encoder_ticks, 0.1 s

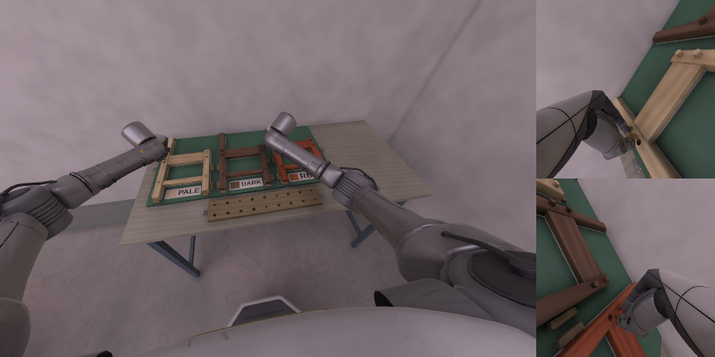R joints 48 22 -39 70 15 -62 19, 828 -176 66, 17 -27 -95, 94 34 7, 0, tips 17 40 134, 17 63 135, 7 48 68, -11 46 60. L joints 56 45 -64 68 37 -50 33, 831 366 63, 7 31 -95, -98 18 -1, 1, tips 16 -38 134, 17 -61 135, 7 -49 68, -11 -46 60. Torso joints 756. Base. Camera 133 -11 638, 63 -11 -77, -17 -98 0
2593,2296,1601,2846,2223,1342,2270,0,17,40,134,17,63,135,7,48,68,-11,46,60,2682,2565,1321,2826,2469,1473,2423,1,16,-38,134,17,-61,135,7,-49,68,-11,-46,60,756,0,0,2048

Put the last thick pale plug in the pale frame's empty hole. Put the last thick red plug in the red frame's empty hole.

2583,2291,1599,2838,2210,1362,2277,0,17,48,132,18,56,133,7,48,68,-11,46,60,2673,2569,1323,2825,2469,1482,2419,0,15,-46,131,19,-52,133,7,-49,67,-11,-46,60,756,0,0,2048
